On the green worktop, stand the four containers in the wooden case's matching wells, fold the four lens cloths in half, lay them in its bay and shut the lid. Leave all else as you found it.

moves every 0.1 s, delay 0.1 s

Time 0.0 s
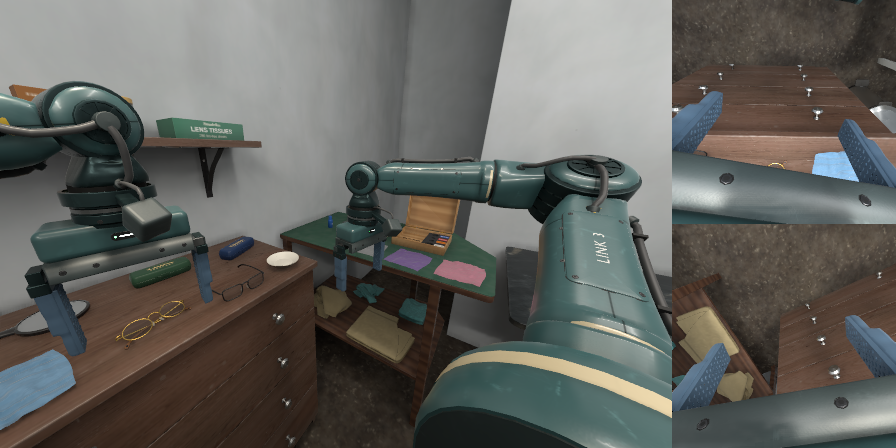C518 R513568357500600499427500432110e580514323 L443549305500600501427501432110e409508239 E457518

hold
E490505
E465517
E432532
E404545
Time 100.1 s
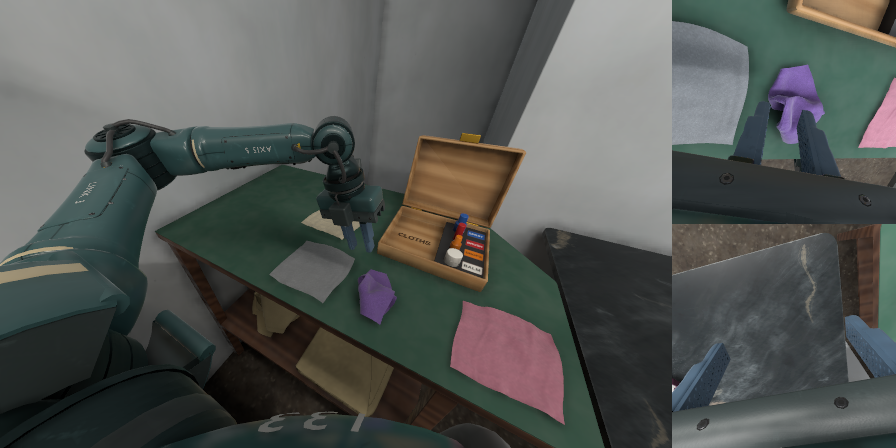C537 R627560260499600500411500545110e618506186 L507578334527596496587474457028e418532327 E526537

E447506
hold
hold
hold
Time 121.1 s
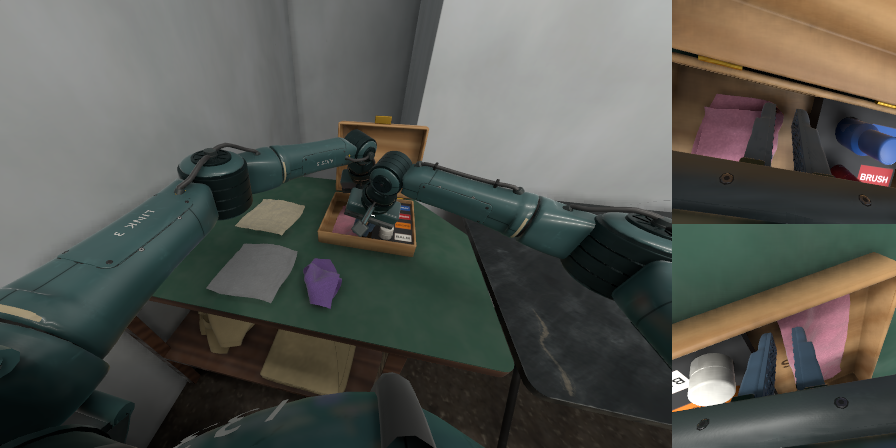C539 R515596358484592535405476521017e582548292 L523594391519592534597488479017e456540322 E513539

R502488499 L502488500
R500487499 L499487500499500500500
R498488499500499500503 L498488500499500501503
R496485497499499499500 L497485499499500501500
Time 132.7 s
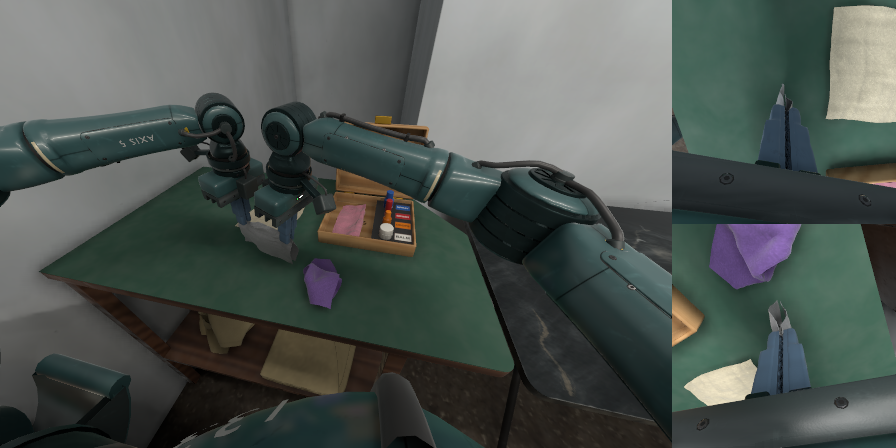C539 R474577332483598505447495415002e550536297 L449576349490599509553498585002e392528301 E513539

R506496505499516503500 L516496518503515501500e515493511
R506496506499515503500 L517497518503515501500e515496511
R506496507499515503500 L517496518503515501500
R506495507500515503500 L518495518503515501500
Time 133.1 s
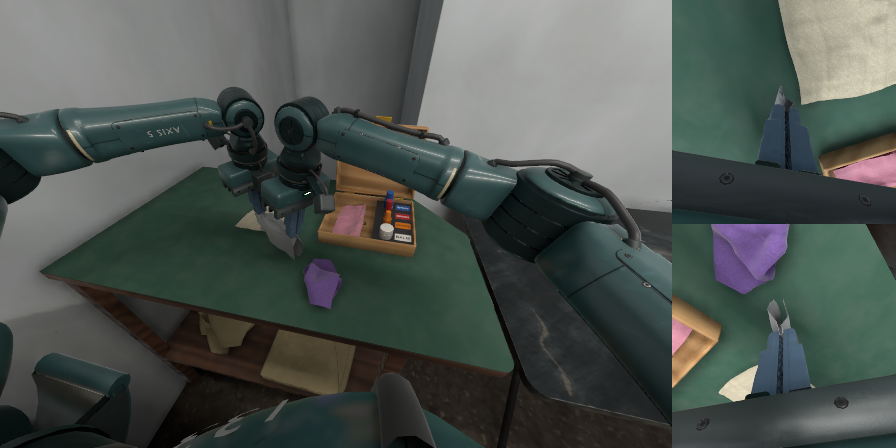C539 R477575334480598508429491430002e554536297 L456575357491598515571496571002e398525306 E513539

R505495507500515503500 L518496517503515500500
R505495507500515503500 L518496517504515500500
R505496507500515503500 L518496517504515500500
R505496508501515503500 L519496517503515500500
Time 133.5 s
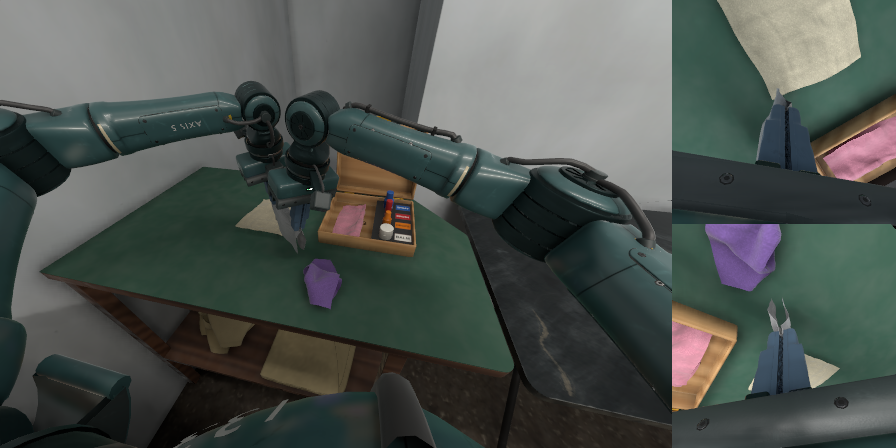C539 R479573337478597512416487448002e557536297 L464573364494598521585494553002e405525310 E513539

R504497511501516503500 L519497518503515500500
R503498513500515503500 L518499519503515500500
R504499515500515502500 L519500521504515500500
R504500516501515502500 L519501522504514499500
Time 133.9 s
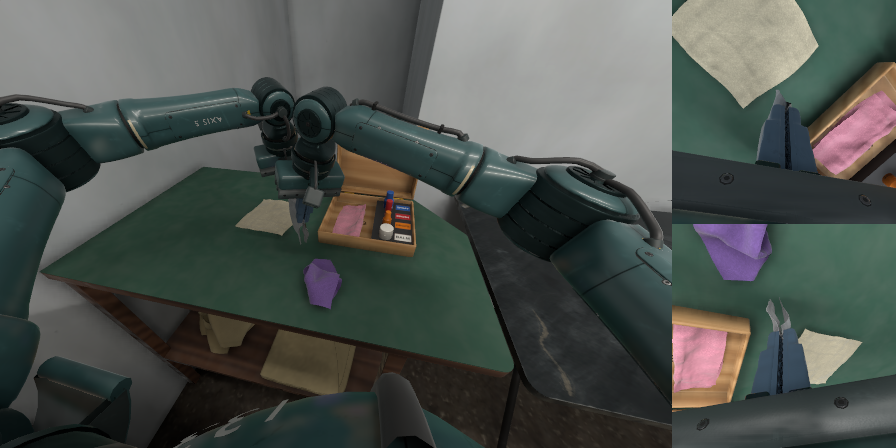C539 R481572342477596518407483469002e559536297 L472572372499597526594492532002e411525313 E513539

R504501517502515502500 L520500522504514499500
R504501518502515502500 L519501522503515499500
R503501518501515502500 L520501521503515499500
R503500519501515502500 L520501520504514499500
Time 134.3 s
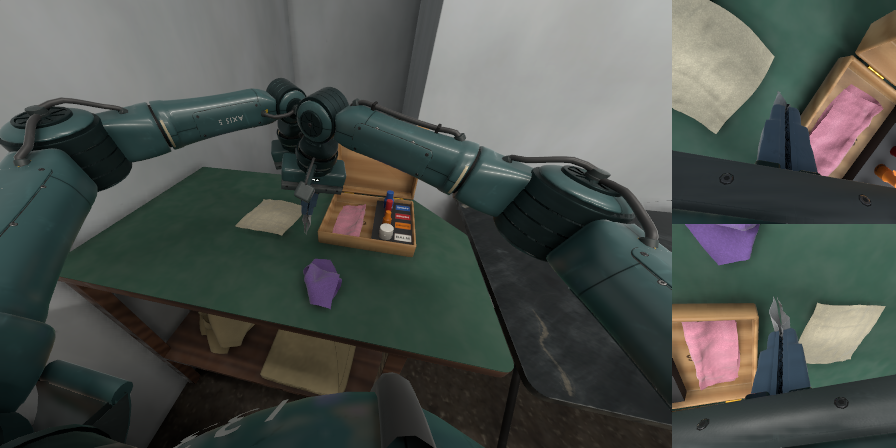C539 R483572350479594525402481490002e557536297 L481572382507595530599490510002e418526317 E513539

R503500516501513502500 L517501518504512499500
R503500513502511502500e497496500 L513500514503510499500
R502500510501508501500 L509500510502508499500
R501500505500504501500 L506501506501505499500
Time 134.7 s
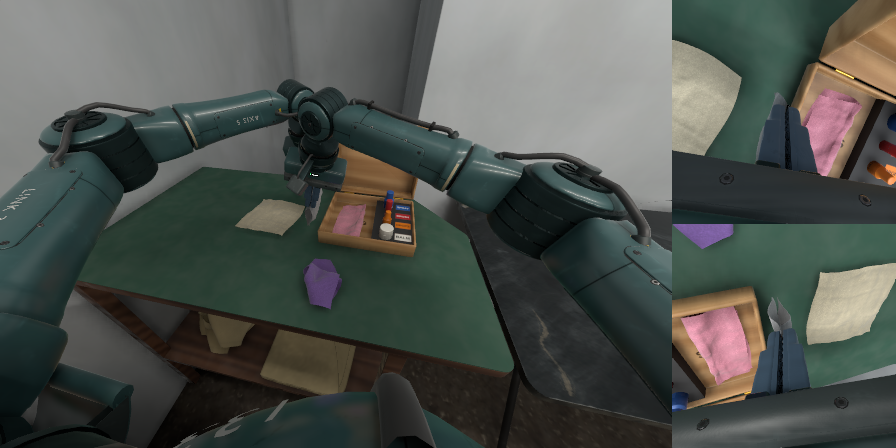C539 R484572356482593531403478508002e555535297 L487572388513594532599489493002e425528319 E513539

R500500502500502500500 L503501504
hold
R499500499500500500500
hold
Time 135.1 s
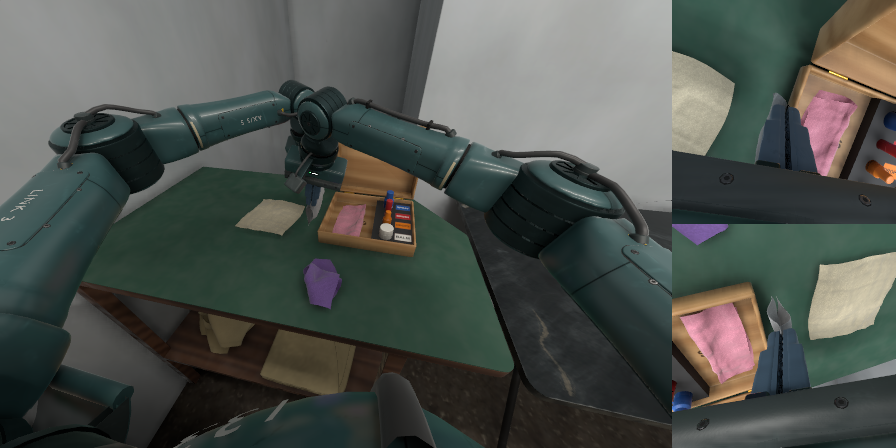C539 R484573358483593532403478511002e554534297 L489573389515594532599488490002e427528320 E513539

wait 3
R500501502500501501500 L502498503501501500500
R500502506500502501500 L503498506502503500500
R500503510501504501500 L506500511503504500500
R500505513501505501500 L507504513503505500500
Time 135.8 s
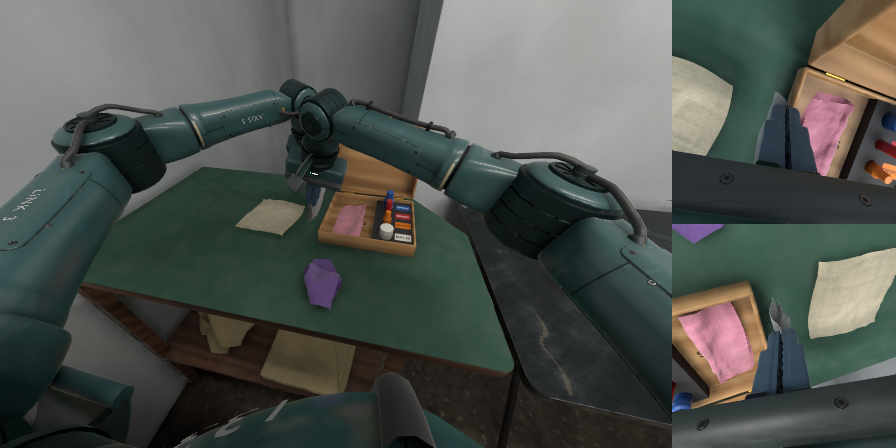C539 R484573359482593532403477513002e554535297 L489572391515593533598488487002e428528320 E513539

R501507513501505501500 L507507513502505500500
R502509511501504501500 L506509510502505499500
R504510506500503500500 L507511506
R506511502 L508511502
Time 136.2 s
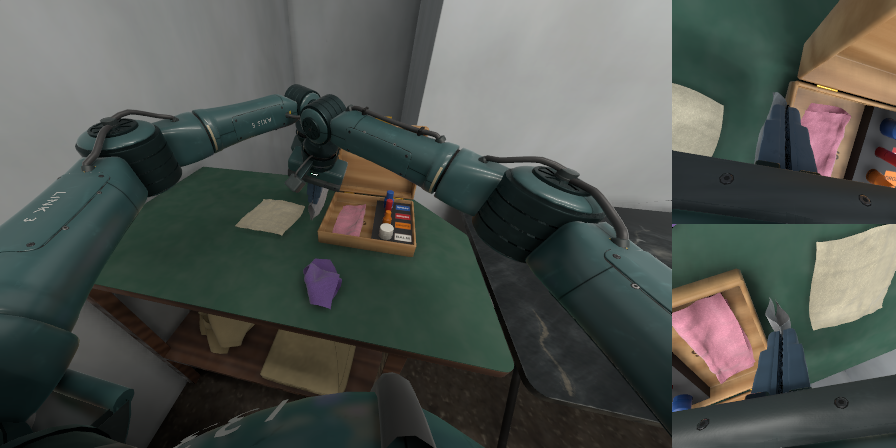C539 R485576364483592535405475519002e551536297 L492575395518592534597488480002e432531321 E513539

R510511499500500500500 L511511499
R512510497 L512510498
R514510497 L514510497
R514509497 L514509497
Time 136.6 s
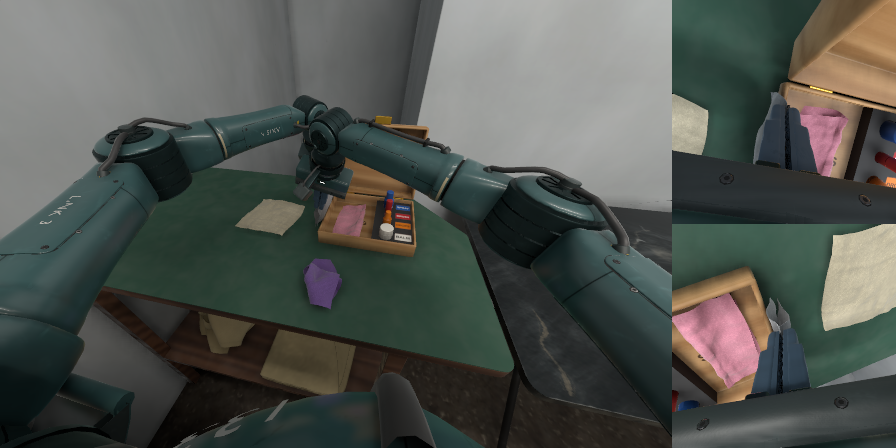C539 R489580364484592535405476520002e555539297 L496579396519592535597488479002e435533322 E513539

R513510496 L513510497
R513510496 L513510497
R513510497e515502499 L513510498
R513510497 L513510498
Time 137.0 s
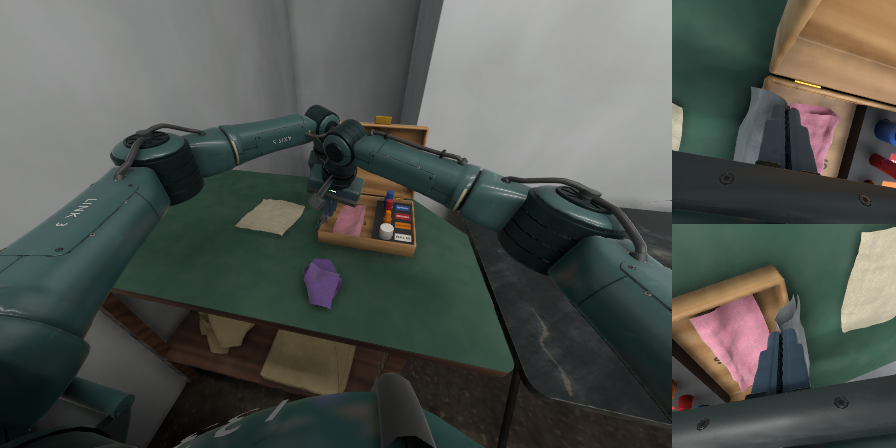C539 R494585363484592535405476520002e562542297 L502583394519592535597488479002e439535322 E513539

R513510497 L514511497e511501501
R514510497 L513510497
R514510497 L513510497
R513510497 L513511498
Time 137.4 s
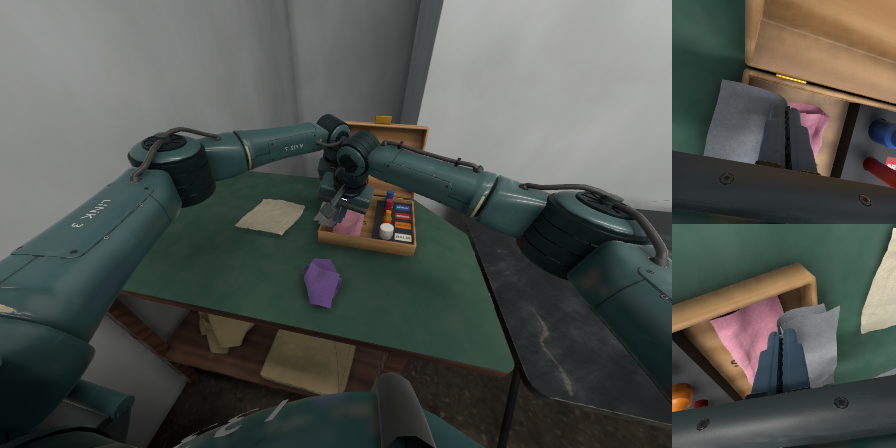C539 R500589362484592535405476520002e568543296 L508588393519592535597488479002e443535322 E513539

R513510497 L514510498
R514509497 L514508497
R512507497 L512507497
R510505497 L510506498
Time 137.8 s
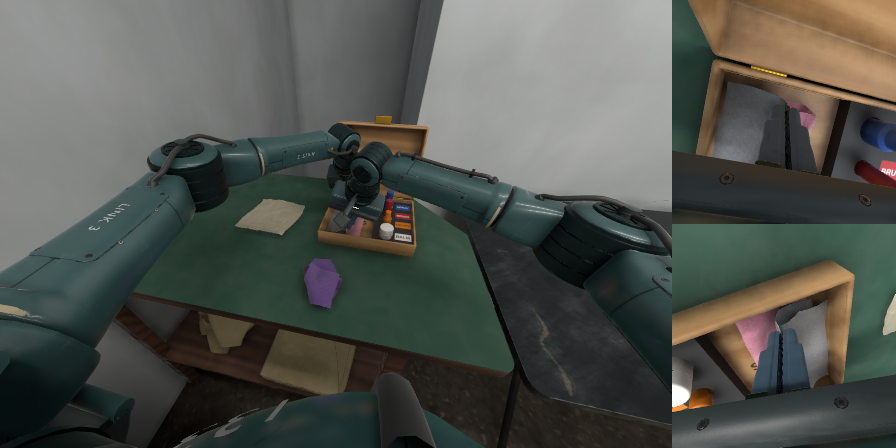C539 R506593361484592535405476520002e574546295 L514592392519592535597488479002e448538322 E513539

R507504498 L507504499
R505503499 L505502499
L502501500
hold
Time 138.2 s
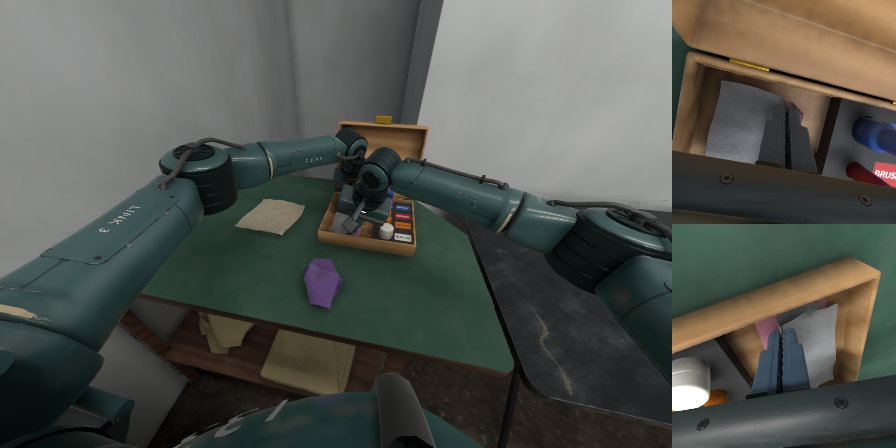C539 R509595360484592535405476520002e577547294 L517594391519592535597488479002e451539322 E513539

hold
hold
R502499499500501500510 L502500500500501500510
R504499499500501500515 L504500499499501500515
R505499499 L505500498
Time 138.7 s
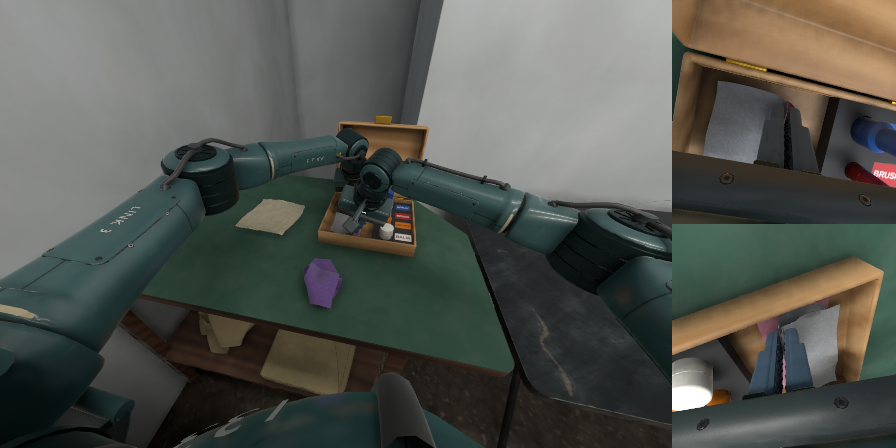C539 R510595360484592535405476521010e578547294 L518594391519592534597488479008e451539322 E513539

R506499499 L506500498
R506499499 L506500499
R507499499 L506499499
R507499499 L506498498
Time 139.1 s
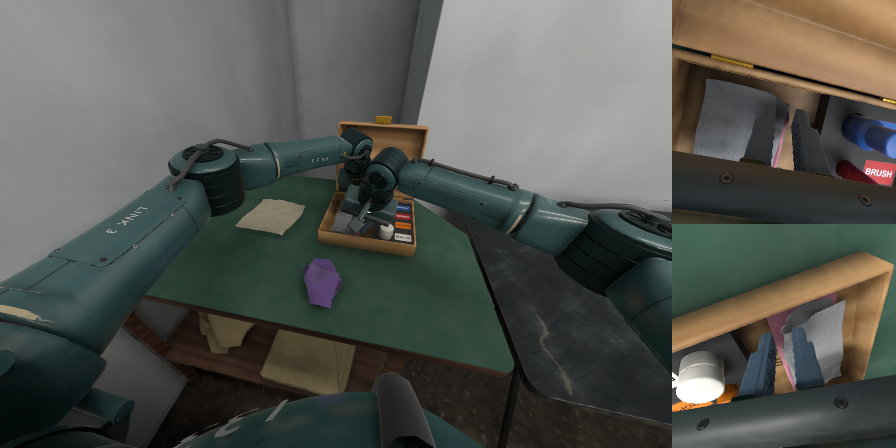C539 R513594359484592535405476521017e580547293 L520594390519592534597488479017e454539322 E513539

R506497499 L507496498
R504492499 L505492499
R502488499 L502488500
R499487499 L499487500
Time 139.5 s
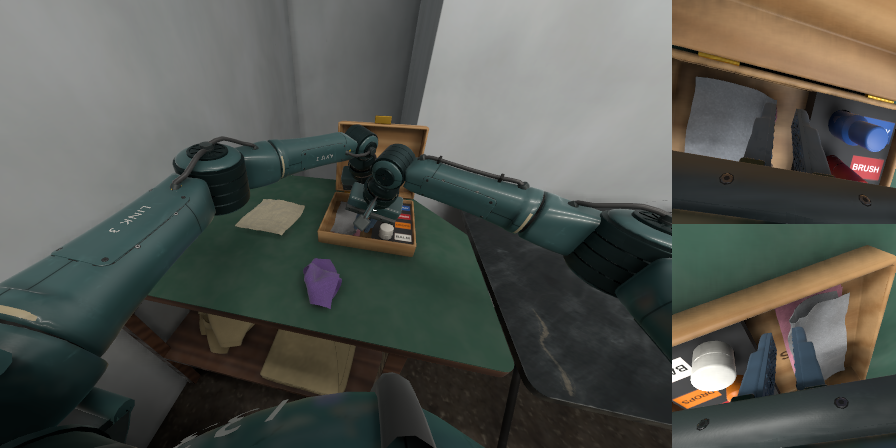C539 R515592359484592535405476521017e582547292 L523591390519592534597488479017e456538322 E513539

R497486498500500499504 L498487500500500500504
R495482496499500498500 L496482500499500500500
R493477494498500498505e494483503 L494477500498500501503
R491475492498500498500 L491475499497500501500
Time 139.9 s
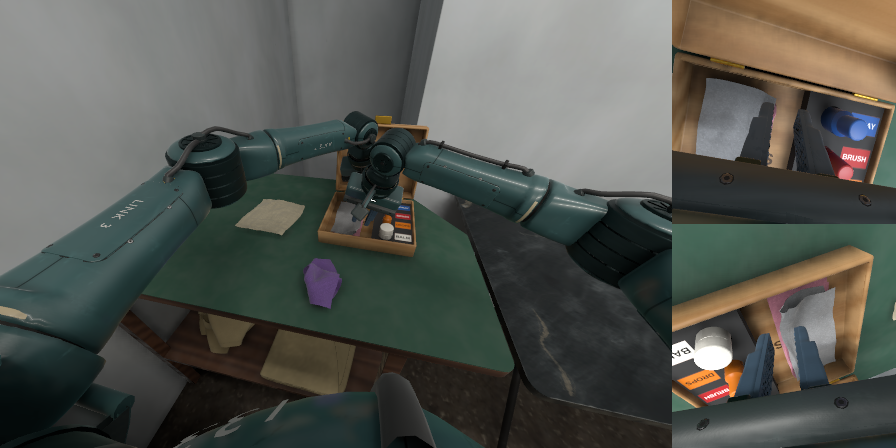C539 R513585357486593534405477521023e581543293 L522584389519593533597488479023e455535321 E513539

R489477491498499498500 L490477497497501501500
R486481489497499498500 L487481495497501501500
R484482488497500498504 L486482494497501502504
R485486489497500498500 L486485494497500502500
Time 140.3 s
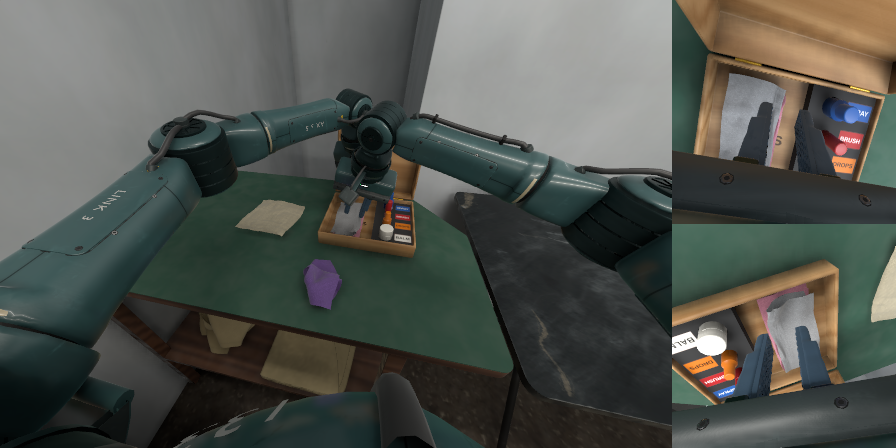C539 R508576353488594531404481521027e577537294 L517575388518594529597488478027e453530321 E513539

R487488491497499498500 L489488495497500501500
R491492493 L492493496497500501500
R494495496499500499500 L495495498
R498498498 L498498499
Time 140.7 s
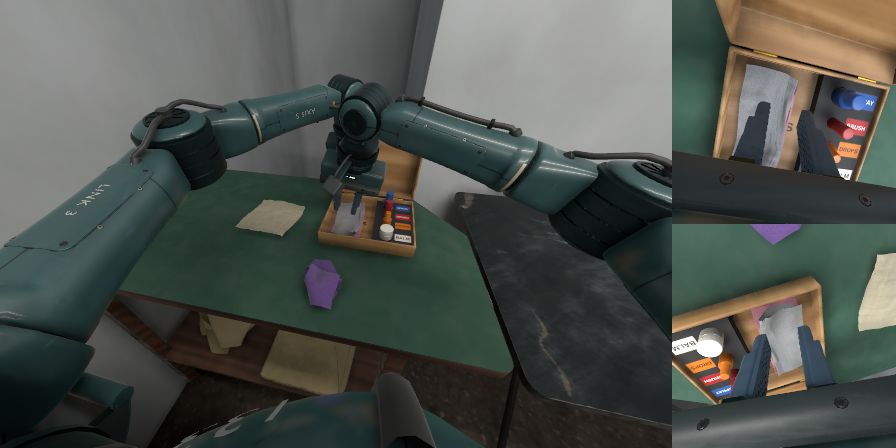C539 R503572349490596527404484521027e572534295 L512571386516596525597489478027e449527321 E513539

hold
L500500500
L500500500
L499500500500500500506
R499500498500497500500 L493501499
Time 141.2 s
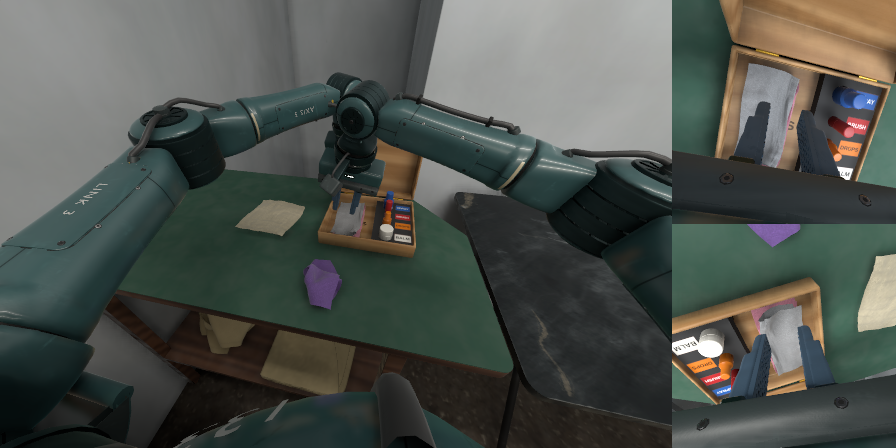C539 R503571349491596527404485521027e571533295 L512570386516596525597490478027e449527321 E513539

R498500496500494500500 L484501498499500501513
R498501494499490499500 L473502498498501502500
R498501492499486498500 L467502497497501503513
R497501491499484498500 L462503496496501503500
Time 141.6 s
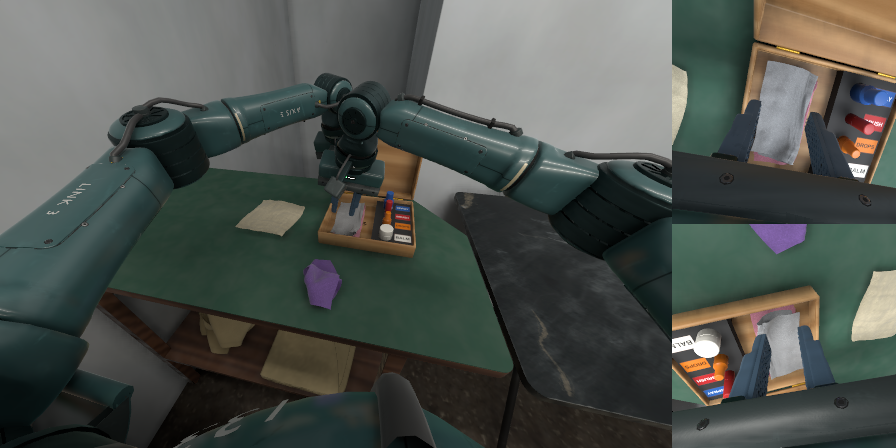C539 R502572347489596525402486510027e572534295 L503571385514596523597491478048e443527321 E513539

R497501490499484499500 L461503495497502502513
R497501490499485499500 L460505494497502502500
R497501491499485498500e502498499 L462506494496501503511
R497501490499485498500 L462508493496501503500
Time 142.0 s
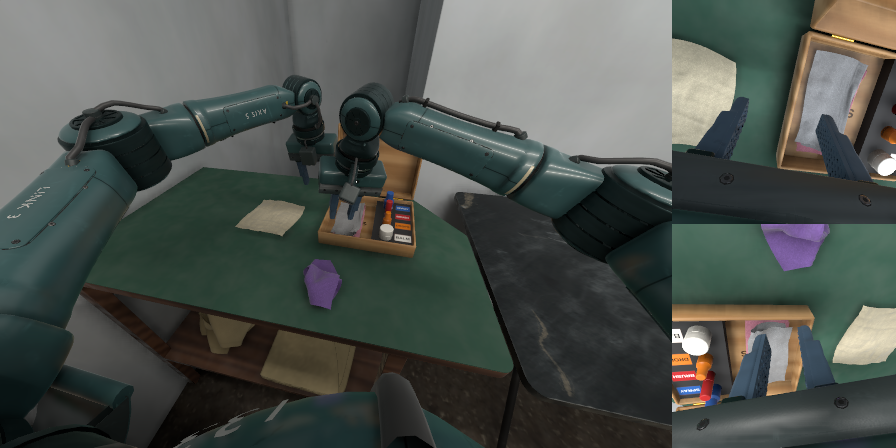C539 R501572343485597521402488487027e573535295 L487573383511598518597493476069e430528320 E513539

R498500490500485498503 L463509491497501503507
R497500490500484498500 L464511489497501503500
R497501490499484498500 L465513487496501503507
R498501491499485499500 L466514487496501503500
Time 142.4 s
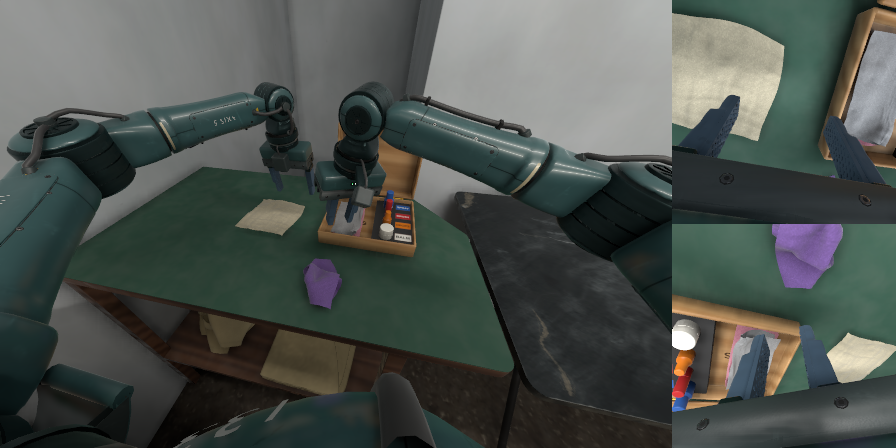C539 R500572339484597517407491464030e574534295 L471577379507599513597496475085e418529317 E513539

R498501491499485499500 L466515486497501502506
R498501490499485498500 L467515486497501502500
R497501490499485498500 L469514487497501502505
R498501492499487498500 L473512488497501502500
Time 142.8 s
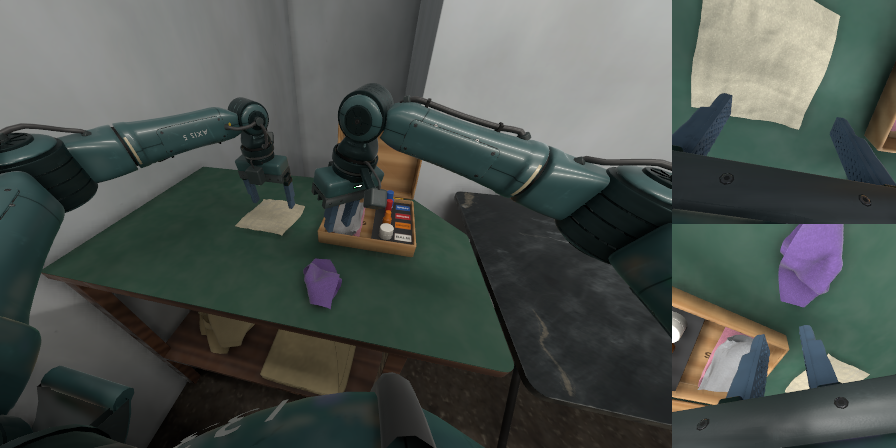C539 R499572335483598512417492444030e574535295 L456583373504600508596498473098e406532312 E513539

R499501493499490499500 L479510490498501502500
R499500495500492499500 L485507493498501502500
R499500497500495499500 L490505496
L495502498
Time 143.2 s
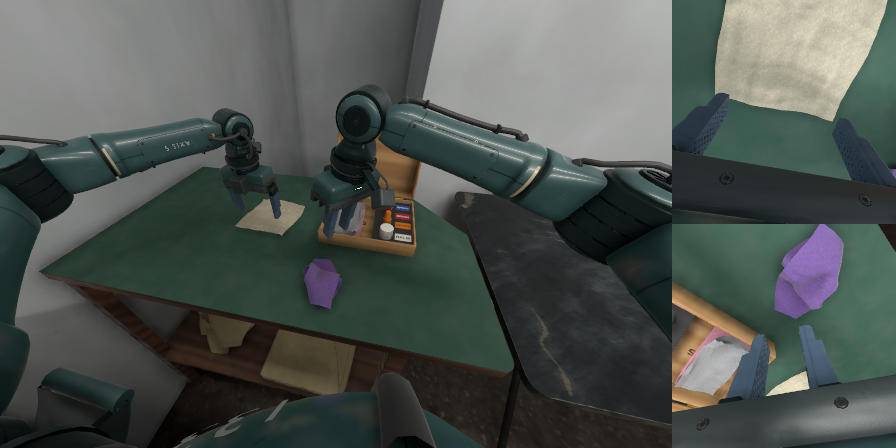C539 R498572332483598509426493433030e574535295 L448587369501600505596500472099e400534308 E513539

hold
L500500500
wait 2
L500504500
L500509500
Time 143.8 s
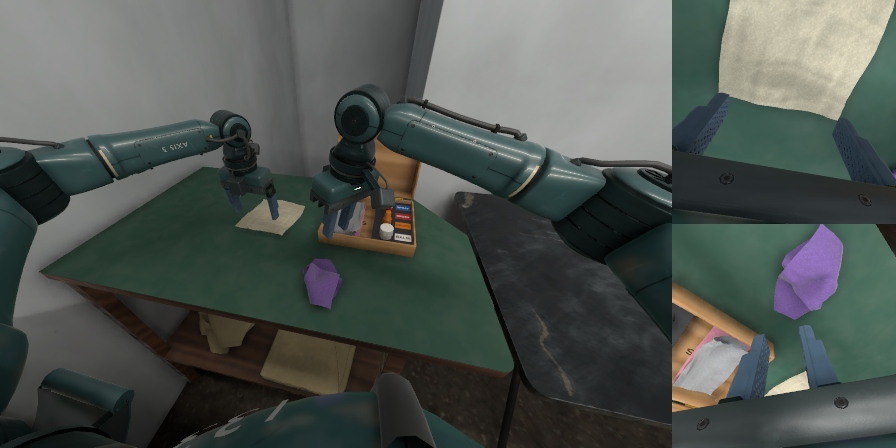C539 R498572332483598508427493432030e573535295 L447587369501600505596500472099e399534308 E513539

L501516501
L501520501
L501519500e501503501
L500516500
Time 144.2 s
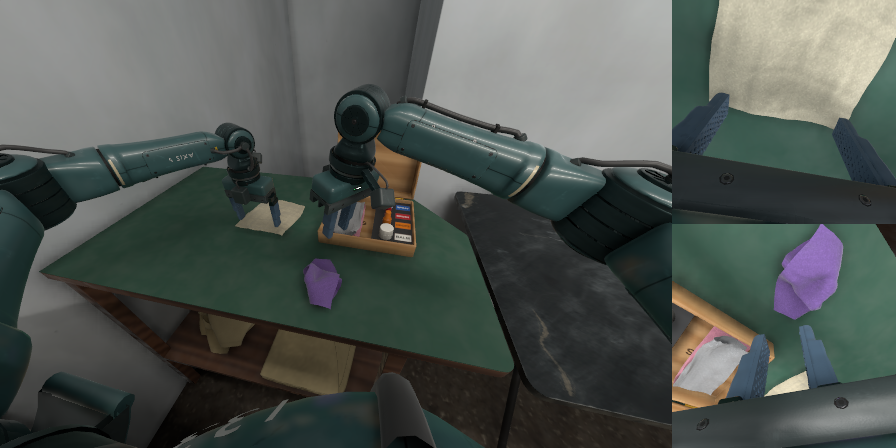C539 R498572332483598508427493432030e573535295 L447595369501600505596500472099e399536308 E513539

L500511500
L500508500
hold
hold
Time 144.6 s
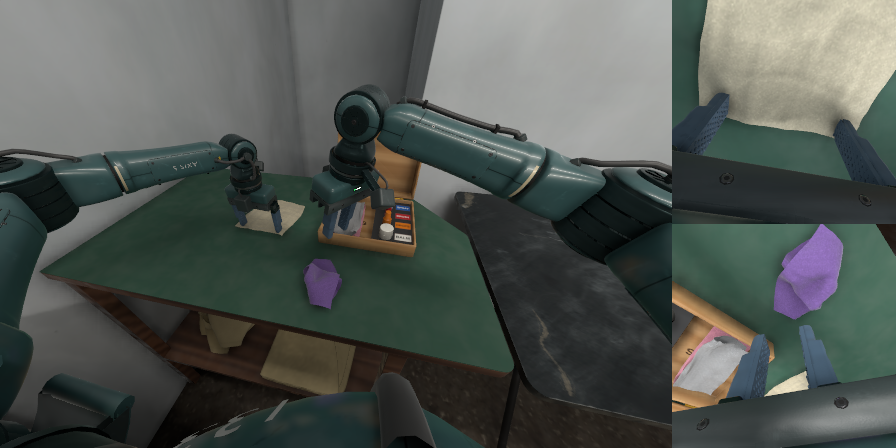C539 R498572332483598508427493432030e573535295 L447599369501600505596500472099e399538308 E513539

hold
L500501500
hold
L500502500
L500503500
L500503501
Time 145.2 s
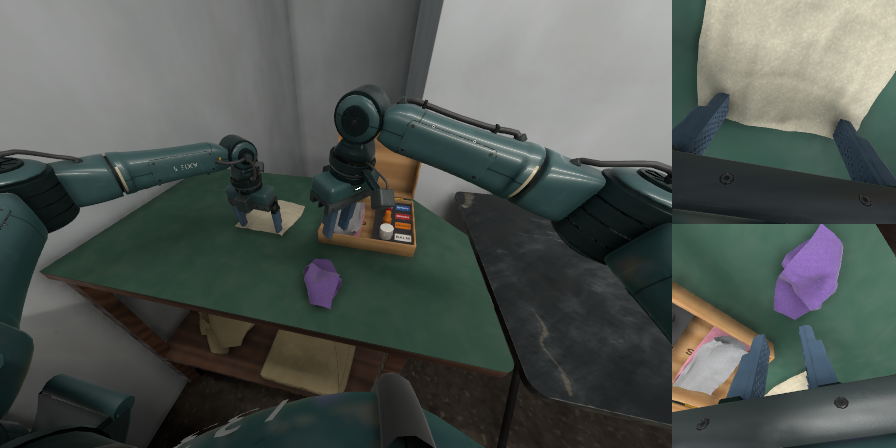C539 R498572332483598508427493432030e573535295 L447599369501600505596500472099e399538308 E513539

L500502500
L500503500
hold
L500503498
L500502494
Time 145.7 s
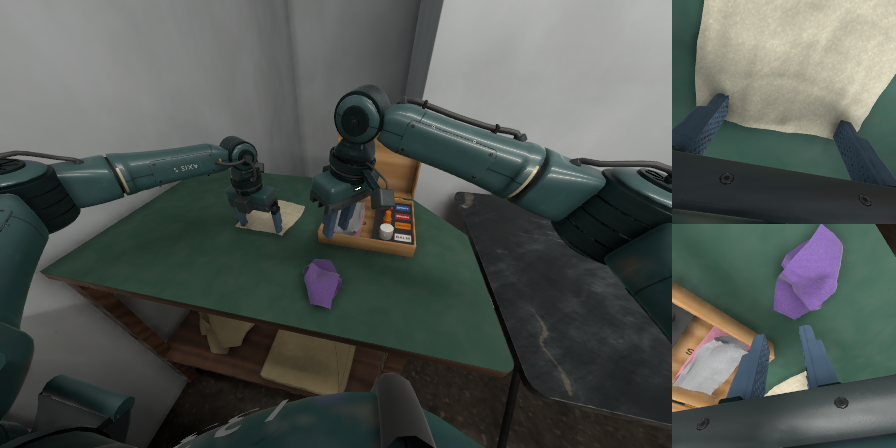C539 R498572332483598508427493432030e573535295 L448600369502600505596500472099e399538308 E513539

L501503488499499500500
L501503482
L502503478
L501503477499499500500
